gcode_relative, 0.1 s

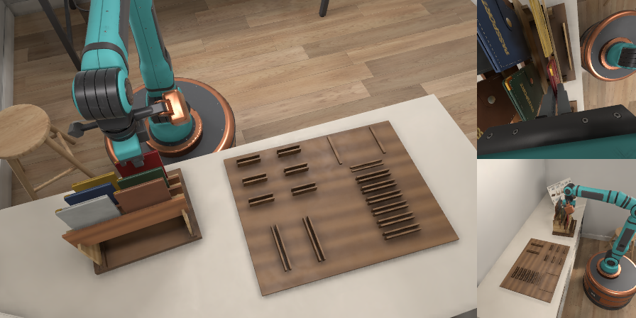R 527 -174 233, 0 0 -100, -99 14 0, 6. Base. Camera 998 -154 930, -45 23 -86, 47 88 -1

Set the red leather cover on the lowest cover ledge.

G91 G1 X0.5 Y-0.4 Z-2.5 A-0.2 B0.3 C0.2 S0.0
